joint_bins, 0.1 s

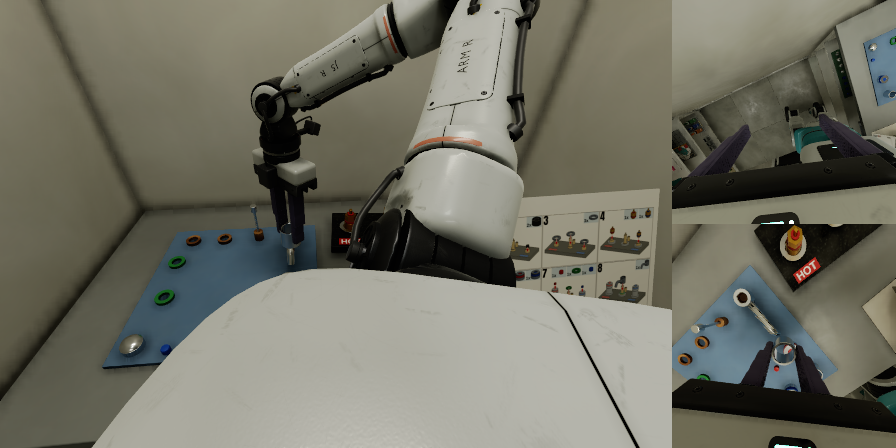R joints 21 128 -45 112 -60 62 117, 268 -543 1012, 0 1 -100, -83 56 0, 41. L joints 165 31 -119 82 -31 115 -133, 316 198 1378, 0 0 -100, 0 -100 0, 128. Torso joints 407. Base. Head -79 37. Camera 86 -86 1390, 15 -79 -60, -98 -18 0

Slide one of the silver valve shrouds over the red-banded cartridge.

135 130 115 118 131 130 111 65 128 128 128 128 128 128 128 255 128 128 128 128 128 128
